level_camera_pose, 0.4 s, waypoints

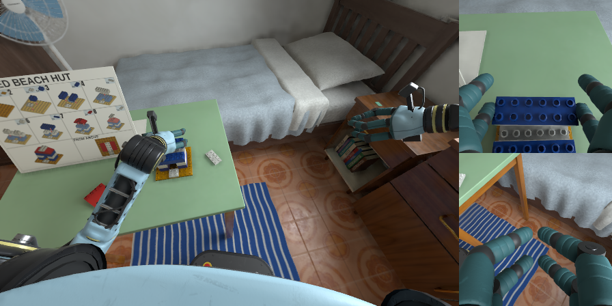R 369 357 350, -53 67 52, 70 0 72, 4, tips 19 -10 131, 19 10 131, -19 11 131, -19 -11 131. L -211 443 380, -11 64 76, 99 0 15, 90, tips 19 53 131, 19 -53 131, -19 -54 131, -19 54 131. Base. Camera 1261, 0 81 58, 100 0 0
R592589337447567552570500572004t500500500i500500500m500500500r500500500 L447611345489564576599500515090t500500500i500500500m500500500r500500500 B500500500

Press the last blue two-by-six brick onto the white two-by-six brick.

R592589337447567552570500571005r500499500 L447612343486565575598501518090m500507501r500493501
